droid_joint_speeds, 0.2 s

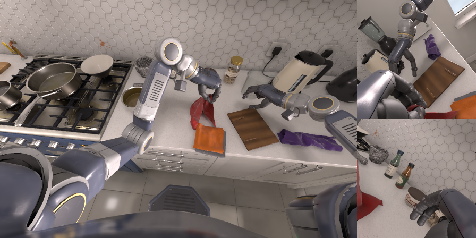R joints 80 75 -97 91 123 -34 -48, 529 -273 576, 26 36 -90, 76 50 41, 35, tips 15 22 124, 24 72 125, 6 72 125, -10 41 66, -21 39 59. L joints -11 48 -13 90 50 -101 -34, 456 -78 654, 2 -17 -99, -11 98 -17, 0, tips 18 -48 121, 24 -56 126, 6 -49 123, -10 -43 56, -22 -42 51. Torso joints 679. Base. Head 6 57. Camera 103 5 1049, 54 5 -84, 10 -100 0

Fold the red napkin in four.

[0.20, 0.34, -0.35, 0.40, -0.18, 0.53, 0.89, 0.64, 0.000, 0.000, 0.000, 0.000, 0.000, 0.000, 0.000, 0.000, 0.000, 0.000, 0.000, 0.000, 0.000, 0.000, 0.000, 0.00, -0.01, 0.00, 0.00, 0.00, 0.01, 0.00, 1.00, 0.000, 0.000, 0.000, 0.000, 0.000, 0.000, 0.000, 0.000, 0.000, 0.000, 0.000, 0.000, 0.000, 0.000, 0.000, 0.001, 0.000, 0.000, 0.00, 0.00, 0.00]
